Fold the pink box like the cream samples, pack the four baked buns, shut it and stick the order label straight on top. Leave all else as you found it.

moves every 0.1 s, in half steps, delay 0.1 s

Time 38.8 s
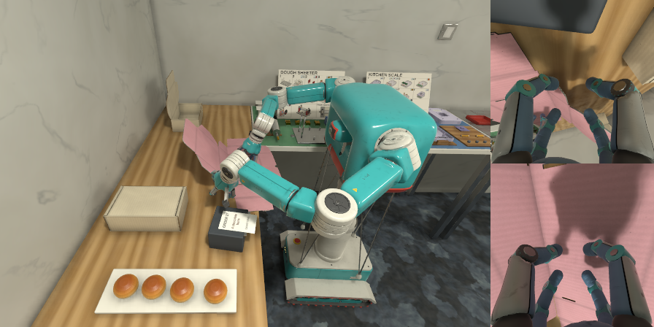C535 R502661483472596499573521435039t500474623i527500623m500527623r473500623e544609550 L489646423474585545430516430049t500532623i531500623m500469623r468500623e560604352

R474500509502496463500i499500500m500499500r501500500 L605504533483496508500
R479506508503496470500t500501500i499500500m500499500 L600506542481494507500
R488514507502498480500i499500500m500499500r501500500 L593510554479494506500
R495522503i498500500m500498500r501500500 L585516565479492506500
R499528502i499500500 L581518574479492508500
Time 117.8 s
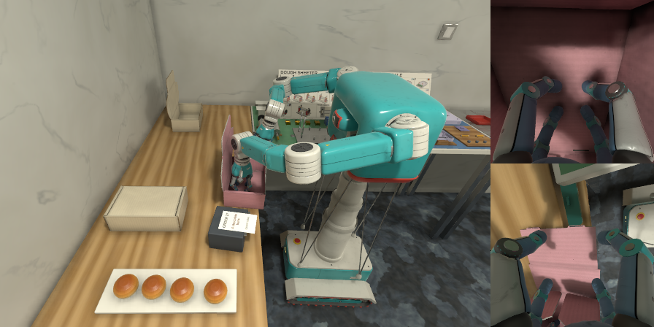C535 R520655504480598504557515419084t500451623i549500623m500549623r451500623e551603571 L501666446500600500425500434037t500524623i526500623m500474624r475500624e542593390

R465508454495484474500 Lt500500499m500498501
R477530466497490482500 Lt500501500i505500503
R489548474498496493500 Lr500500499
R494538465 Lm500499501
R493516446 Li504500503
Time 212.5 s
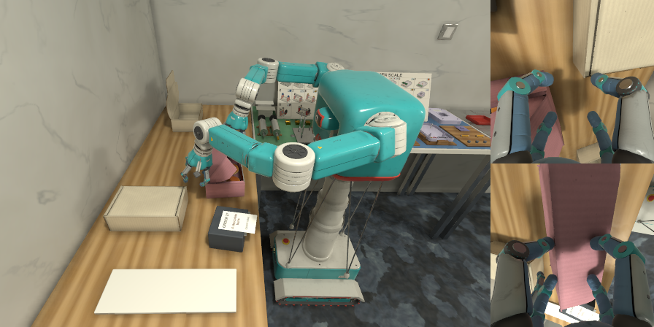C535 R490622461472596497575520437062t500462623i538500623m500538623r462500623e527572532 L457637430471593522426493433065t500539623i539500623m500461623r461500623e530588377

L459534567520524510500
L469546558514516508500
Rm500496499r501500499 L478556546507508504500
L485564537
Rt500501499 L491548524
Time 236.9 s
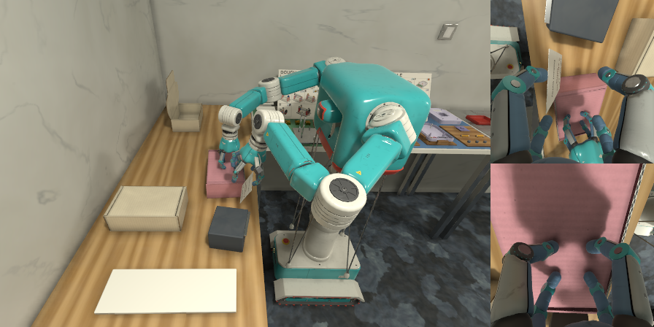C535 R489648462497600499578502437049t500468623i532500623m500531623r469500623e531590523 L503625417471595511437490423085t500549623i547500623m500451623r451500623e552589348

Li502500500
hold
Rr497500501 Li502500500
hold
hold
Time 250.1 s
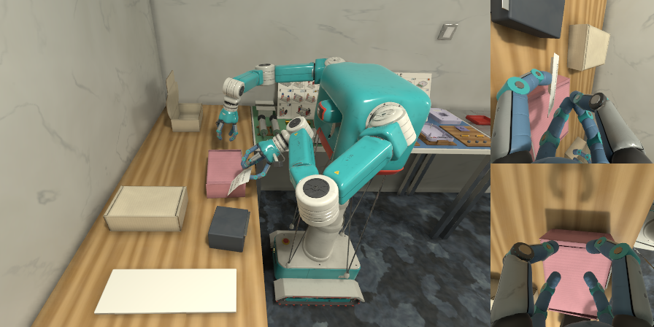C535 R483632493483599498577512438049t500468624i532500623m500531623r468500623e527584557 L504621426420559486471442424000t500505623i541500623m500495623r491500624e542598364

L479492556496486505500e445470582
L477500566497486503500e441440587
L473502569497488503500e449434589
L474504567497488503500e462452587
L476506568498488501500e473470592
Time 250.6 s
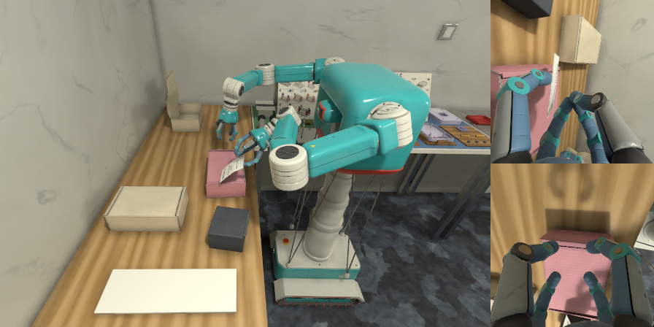C535 R483632493483599498577512438049t500468624i532500623m500531623r468500623e528584557 L497620442420554474484438423000t500505623i541500623m500495623r491500624e528586387

L475506570498488501500e481482592
L475504570498488501500e488486590
L475504570498488501500e493478594
L475504570498488501500e499470596
L477504564497490503500e505470591
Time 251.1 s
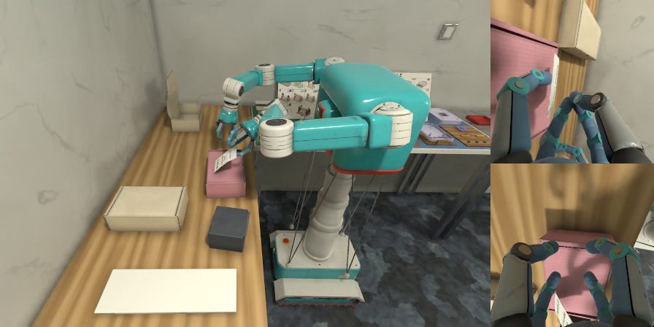C535 R483632493483599498577512438049t500468624i532500623m500531623r468500623e527584557 L489622460423552463494436423000t500505623i541500623m500495623r491500624e525580412

L486502540498494501500e505480554
L497500512500498500500e502492521
L501498498
hold
hold
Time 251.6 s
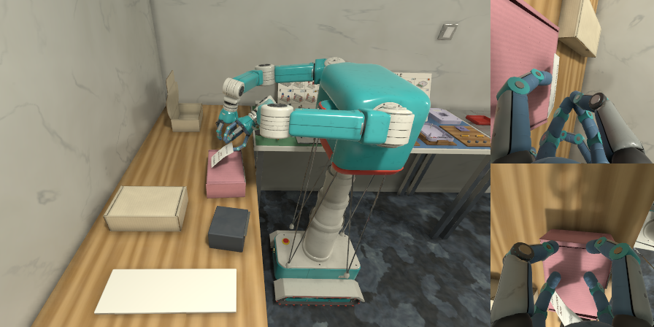C535 R483632493483599498577512438049t500468624i532500623m500531623r468500623e527584557 L487623467424551459498435424000t500505623i541500623m500495623r491500624e526577419

hold
hold
hold
hold
hold
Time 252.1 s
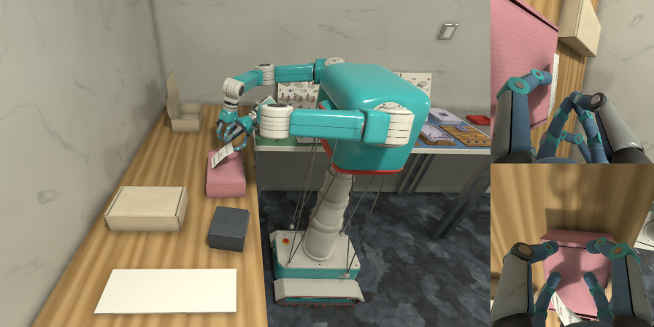C535 R483632493483599498577512438049t500468624i532500623m500531623r468500623e527584557 L487623467424551459498435424000t500505623i541500623m500495623r491500624e526577419

hold
hold
hold
Lt500497498
hold
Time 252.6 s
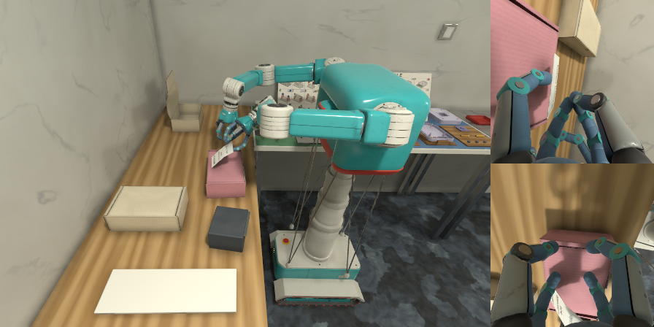C535 R483632493483599498577512438049t500468624i532500623m500531623r468500623e527584557 L487623467424551459498435424000t500505623i541500623m500495623r491500624e526577419

hold
L502496501
Lt500496498
hold
hold
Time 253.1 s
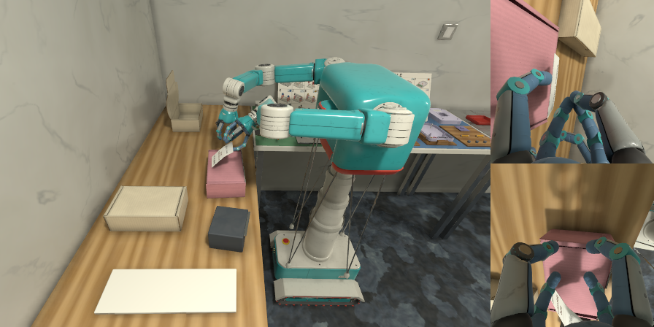C535 R483632493483599498577512438049t500468624i532500623m500531623r468500623e527584557 L487623467424551459498435424000t500505623i541500623m500495623r491500624e526577419

hold
hold
hold
hold
hold
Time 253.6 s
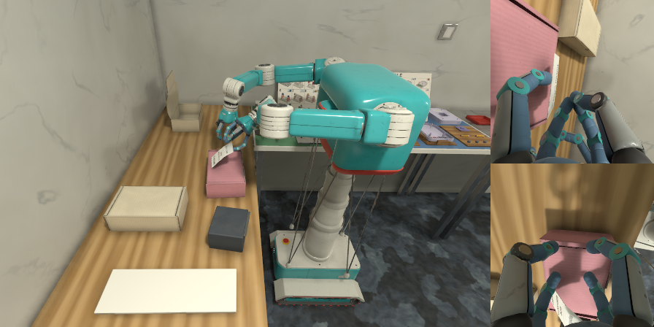C535 R483632493483599498577512438049t500468624i532500623m500531623r468500623e527584557 L487623467424551459498435424000t500505623i541500623m500495623r491500624e526577419

hold
hold
hold
hold
hold
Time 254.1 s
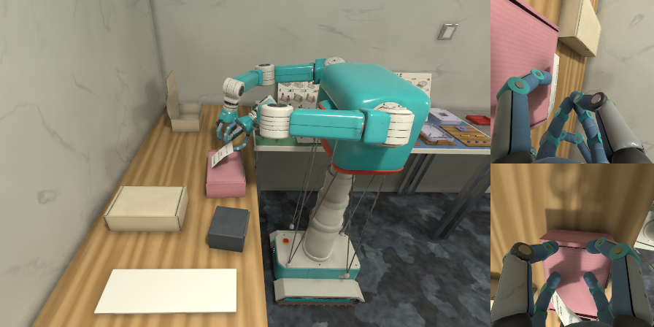C535 R483632493483599498577512438049t500468624i532500623m500531623r468500623e527584557 L487623467424551459498435424000t500505623i541500623m500495623r491500624e526577419

hold
hold
hold
hold
hold
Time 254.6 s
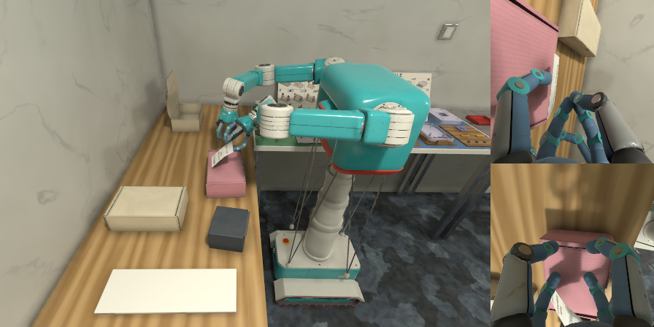C535 R483632493483599498577512438049t500468624i532500623m500531623r468500623e527584557 L487623467424551459498435424000t500505623i541500623m500495623r491500624e526577419

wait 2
Lm500505497
hold
L502510499500502500500e500498500
L505524497500504500500e500494500
L509530498500504500500e501490504
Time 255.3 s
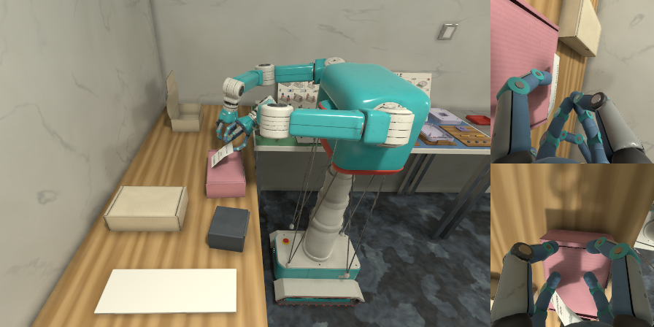C535 R483632493483599498577512438049t500468624i532500623m500531623r468500623e527584557 L487625467424551460497435424000t500505623i541500623m500495623r491500624e526576419

L515530500e502490513
L518530501e503492518
L518530503e504492522
L516530501e504504516
R501496498 L515530500e503516511
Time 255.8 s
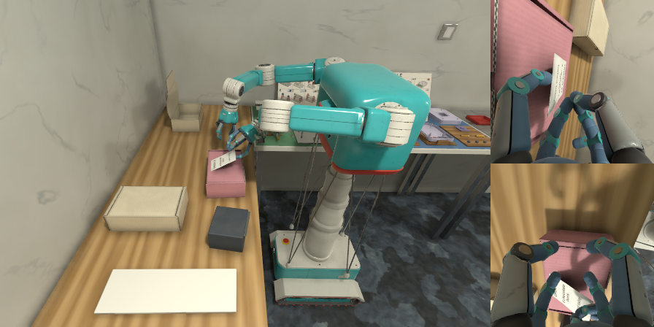C535 R483632493483599498577512438049t500468624i532500623m500531623r468500623e528584557 L490634467423551461496435424000t500505623i541500623m500495623r491500624e527575424

R489500482499500502500 L513532500
R472504459499500504500 L512532501
R461504447500500506500 L508520500
R462504445500500506500
R466504446498500508500 L502498501
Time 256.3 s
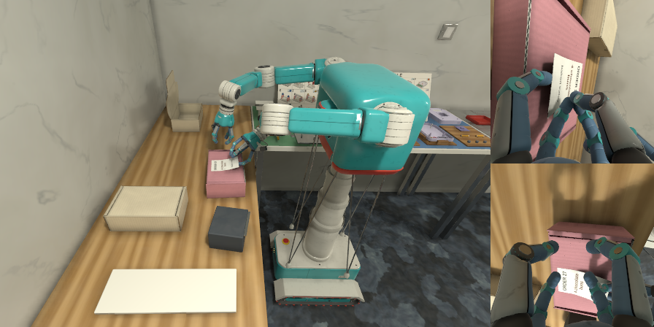C535 R476634484480598498577514438049t500468624i532500623m500531623r469500623e526584544 L492642467423551461496435424000t500505623i540500623m500495623r491500624e527579425

R470506445498500506500
R480510448501500504500
R491512452501500504500
R507514456499500504500
R518518459
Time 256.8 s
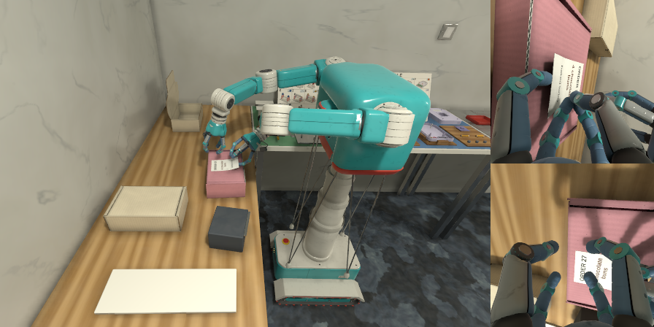C535 R471637471477597498576517438049t500468624i532500623m500531623r469500623e528584528 L492642467423551461496435424000t500505623i541500623m500495623r491500624e527579425

R524520461
R524518461
R516512473
hold
R502498499
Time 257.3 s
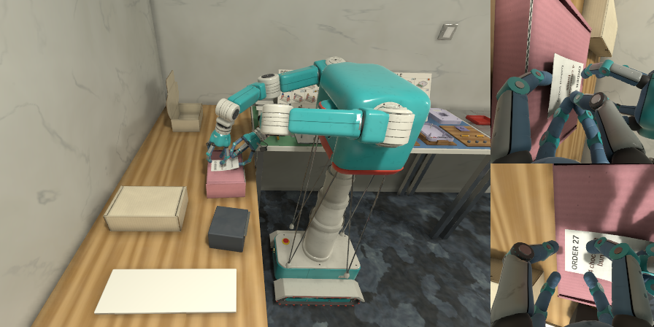C535 R475642462476597498576517438049t500468624i532500623m500531623r469500623e530586522 L493642467423551461496435424000t500505623i541500623m500495623r491500624e527579425

hold
hold
hold
R504496501
hold
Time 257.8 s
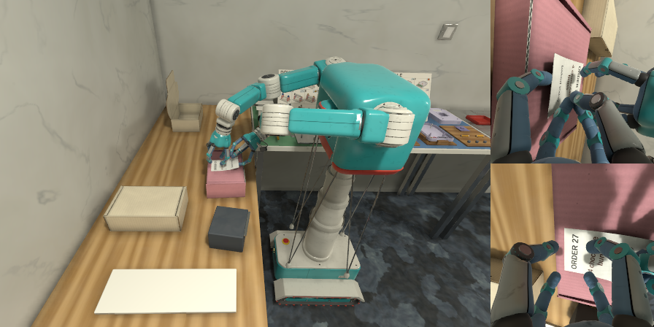C535 R475642462476597497576517438049t500468624i532500623m500531623r469500623e530586522 L492642467423551461496435424000t500505623i541500623m500495623r491500624e527579425

R502496501
hold
R502496499
hold
hold
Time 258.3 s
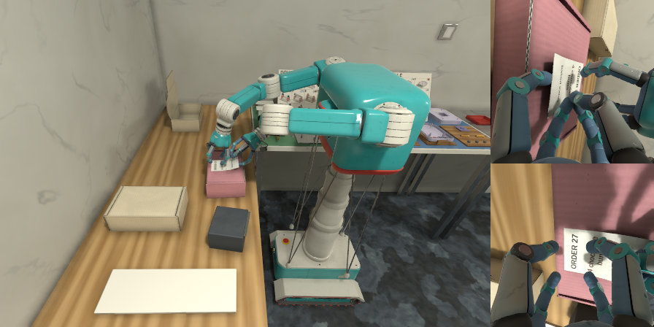C535 R475642462476597497576517438049t500468624i532500623m500531623r469500623e530586522 L492642467423551461496435424000t500505623i541500623m500495623r491500624e527579425

hold
hold
hold
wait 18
R504506499
R504514499
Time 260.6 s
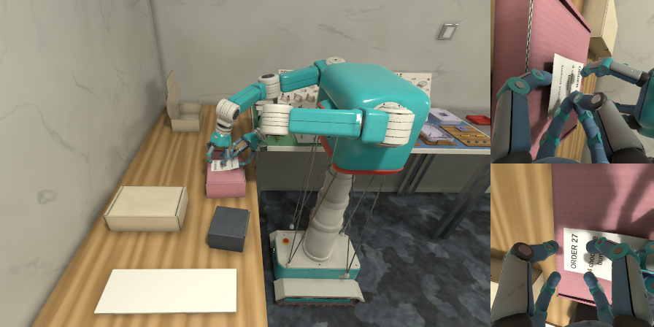C535 R476642462476597497576517438049t500468624i532500623m500531623r469500623e530587522 L492642467423551461496435424000t500505623i541500623m500495623r491500624e527579425

R504518499
R504516499
R504516499e501504498
R504516499
R504512501
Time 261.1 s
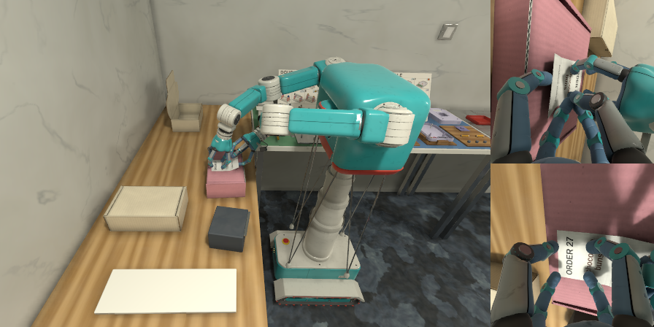C535 R476647461476597497576517438048t500468624i531500623m500530623r469500623e531588522 L492642467423551461496435424000t500505623i540500623m500495623r491500624e527579425

hold
Ri501500501m500502501
Rm500503501
hold
Ri502500502m500504502
hold
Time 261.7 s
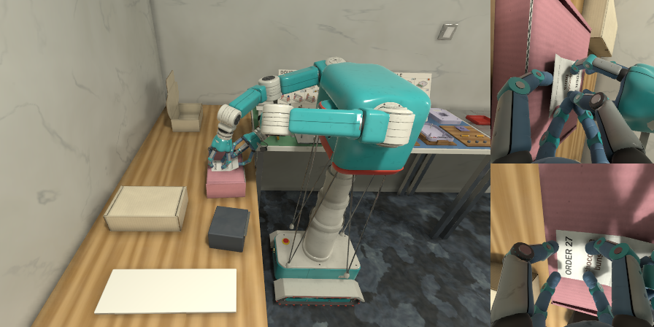C535 R477647461476597497576517438048t500468624i530500622m500530622r469500623e531588522 L493641467423551461496435424000t500505623i540500623m500495623r491500624e527579425

Lt500500499i496500500m500502500r500500501
Ri503500502m500505502 Li495500500r501500500
Li495500500r502500500
Ri504500502m500506502 Lt500499500i495500500
Li495500500
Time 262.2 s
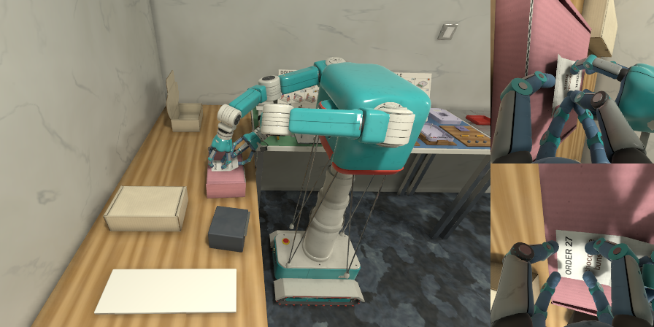C535 R477647461476597497576517438048t500468624i530500623m500530623r469500623e531588522 L493641467423551461496435424000t500507623i536500623m500495624r490500625e527579425

Li495500500r503500499
Rm500507502 Li495500500
Ri505500502 Lt500498499i495500500
Rm500508502 Li495500500
Li494500500r503500499
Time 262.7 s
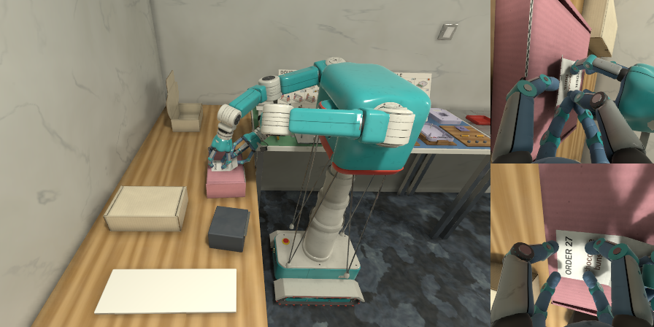C535 R477647461476597497576517438048t500468624i530500623m500530623r469500623e531588522 L493641467423551461496435424000t500506623i530500624m500495624r490500625e527579425

Ri506500502
Rm500509502 L506498500t500500499i497500499m500503498r502500498
L522494502t500498497i493500497m500507496r506500496e502484513
Ri507500502m500510502 L538490505t500497498e504472522
L550482506500502500500i494500497e505462524
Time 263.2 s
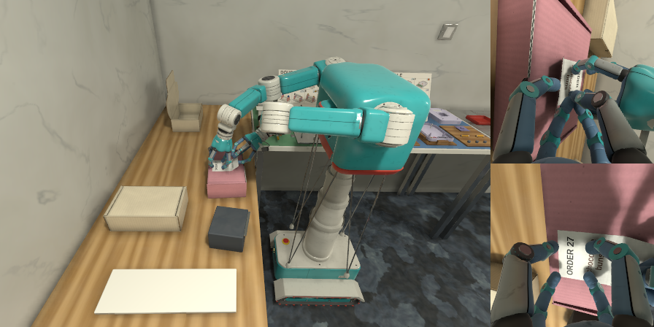C535 R477646461477597497577516438051t500468624i532500623m500533623r469500623e531588522 L496641467423551461496435424000t500507622i528500624m500496623r491500624e528576427

L553476505499504498500e506456523
L553466503499506496500e506446521
Ri502500502m500501503 L552458499500506494500r505500497e508440515
Ri501500502m500500503 L543456494500508494500e511428512
Ri501500501m500499502 L538456492500508494500t500501500i501500501m500501500r499500500e517418513
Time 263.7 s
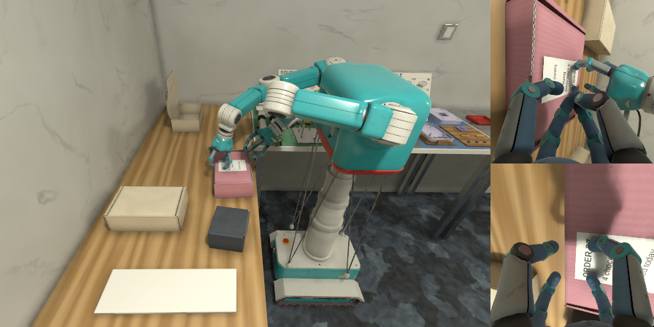C535 R477646461477597497577516438055t500468624i534500624m500537624r469500623e531588522 L509633467422553466490436424000t500506623i523500622m500496623r491500624e530561431

Ri500500501m500498502 L538456492498508493500t500497500i499500501r502500500e517428507
Rm500497501 L531462494500508494500e509456496
Ri499500500m500496501 L516480496t500496500i497500501e504480495
Rm500495500 Li496500500r504500499
Ri498500500m500495500 L498498499i496500500
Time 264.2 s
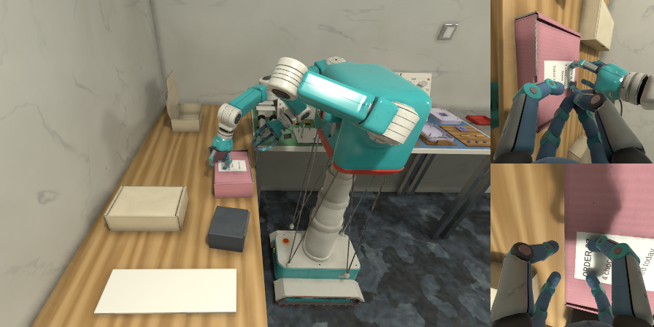C535 R477646461477597496577516438054t500468624i534500624m500536624r469500623e531588522 L516626466423556470483436425000t500505624i521500623m500494624r490500625e532551432

Ri498500500m500494500 Li495500500r504500499
Rm500494500 L497496489499504496500t500508499i494500500m500492499r493500499
Ri498500500m500493500 L496492457497510489500t500514500i501500500m500486499r487500499
R497506503i498500500m500494500 L495488430499516483500t500514500
R501488502502502499500i498500500 L494488419500518479500t500508500r492500500
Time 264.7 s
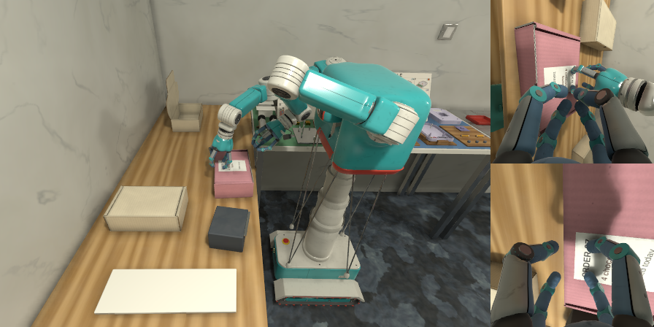C535 R478646461477597497577516438048t500468624i532500623m500530624r469500623e531588522 L515625458425561474474437427018t500517624i518500623m500485623r481500624e531546421

R512474503502500494500 L492488421502518478500t500503499m500495500
R532470503501500490500m500501500 L490490420507514475500t500509500i509500501m500489500r491500500
R551480502502500486500i500500499m500503500 L486494419513510470500t500517500i517500501m500482500r484500500
R560494503503500484500i501500500 L478498419518508468500t500524500i524500500m500475500r477500499e542484348
R561500505503500484500i501500500 L470500416520506466500t500522500i523500500m500477500r478500500
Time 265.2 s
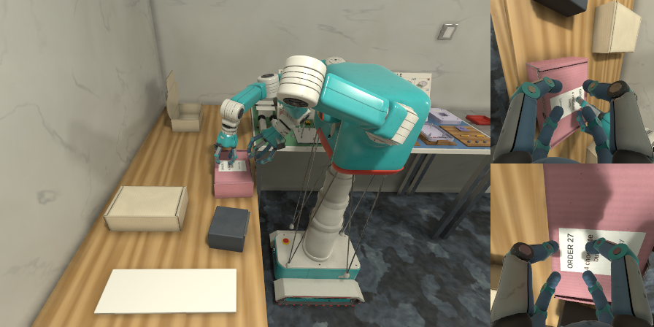C535 R487642462488599499578509438048t500468624i531500623m500530624r469500623e529587526 L511624437441580489450454427055t500535624i533500624m500467624r466500624e536539384

R557502506503500484500m500501499 L470502416521504464500i516500499r485500499
R544508505502500486500 L470502416523504463500
R525516501500500492500 L468502418523504465500
R510524501499500496500 L473502430519504470500
R504528501501500496500 L486500463511502484500
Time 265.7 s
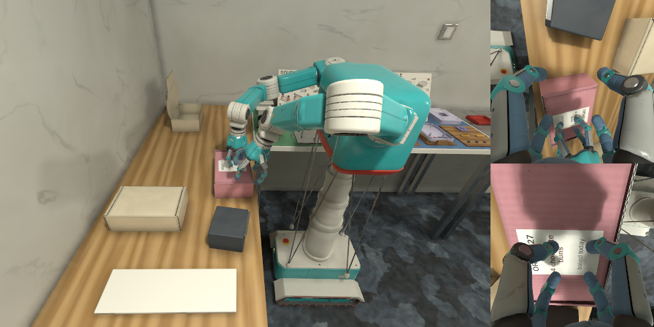C535 R496646463497600500578502438049t500468624i531500623m500531623r469500623e530591528 L504626415469595509438487422084t500549624i549500623m500452623r451500623e553541355

R502522501
R502510501
hold
hold
Rr499500501
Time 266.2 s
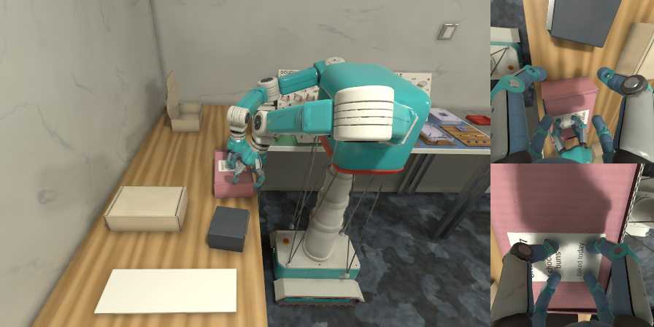C535 R496648463497600500578502438049t500468623i531500623m500531623r469500623e530592528 L503626414471595510438489422084t500549624i549500623m500451623r451500623e553542354

hold
Rt500500499
R501508502500500500500
R501508502500500506500
R503508503499500512500
R503508503500500515500t500500501m500501501r498500501
R504508501500500515500r499500500
